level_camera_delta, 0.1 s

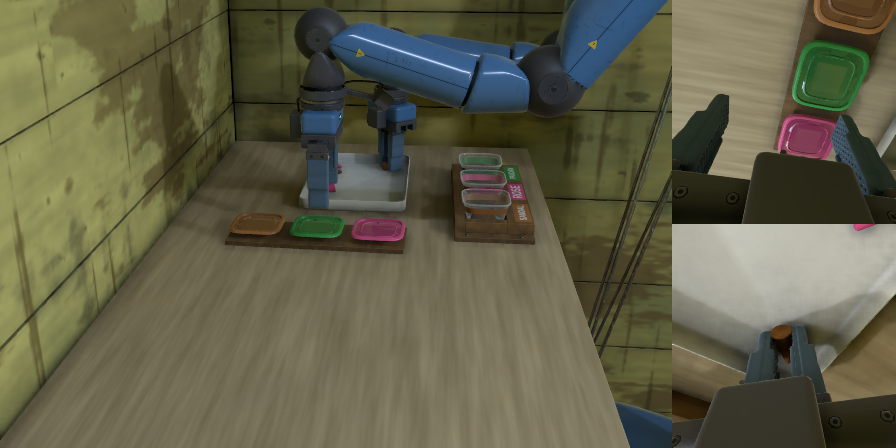R 105 502 1549, 1 100 0, -57 0 82, 16. L -21 413 1159, 0 100 0, 12 0 99, 94. Base. Camera 520, 0 38 93, 100 1 0

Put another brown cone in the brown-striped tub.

R501493499500500500498 B500500500
